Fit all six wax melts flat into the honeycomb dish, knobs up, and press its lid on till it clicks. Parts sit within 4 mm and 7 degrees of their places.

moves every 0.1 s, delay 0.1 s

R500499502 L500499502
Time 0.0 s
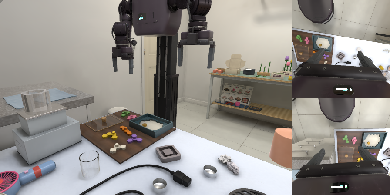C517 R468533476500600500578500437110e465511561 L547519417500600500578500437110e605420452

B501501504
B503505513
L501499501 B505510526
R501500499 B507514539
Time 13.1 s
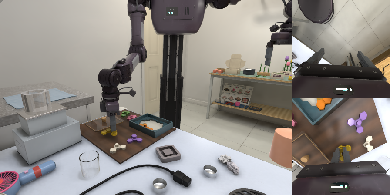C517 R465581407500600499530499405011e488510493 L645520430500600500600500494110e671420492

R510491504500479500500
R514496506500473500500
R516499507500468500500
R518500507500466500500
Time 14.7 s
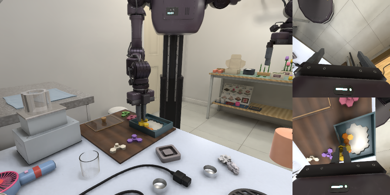C517 R495577417500600500578500563011e485512506 L645519430500600500600500494110e671420492

R517500507500467500500
R515502506500471500500
R511505505500477500500
R507506504500484499500
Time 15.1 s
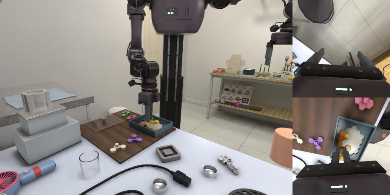C517 R503577420500600499537501593011e484512506 L645519430500600500600500494110e671420492

R503503503500492499500
R501500501
hold
hold
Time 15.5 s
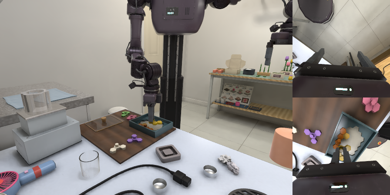C517 R506579421500600499523500597011e483512505 L645519430500600500600500494110e671420492

R500507501
R500514501
R499513501
R499509501
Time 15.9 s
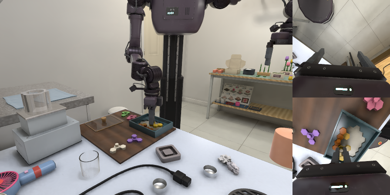C517 R506583421500600500523500597011e482511504 L645519430500600500600500494110e671420492

R500506501500500500500
R499505501
R499504501
R499503501
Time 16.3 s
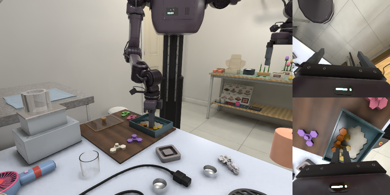C517 R506586421500600500523500597011e480511503 L645520430500600500600500494110e671420492

hold
R499501501
hold
hold
R499501501500500500510
R499501501500500500508
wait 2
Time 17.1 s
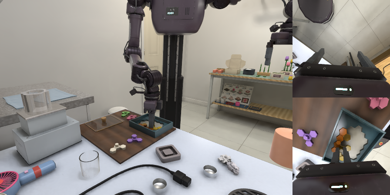C517 R506586421500600500523500597011e480511503 L645519430500600500600500494110e671420492

hold
hold
R499493501
R499482501
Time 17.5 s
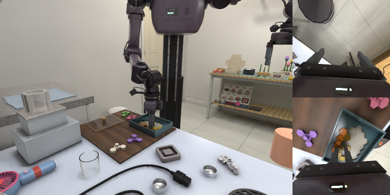C517 R506587421500600500523500597019e480511503 L645519430500600500600500494110e671420492

R497479498500503500511
R493484494500508500500
R486491487500515500500
R480495480500521500500
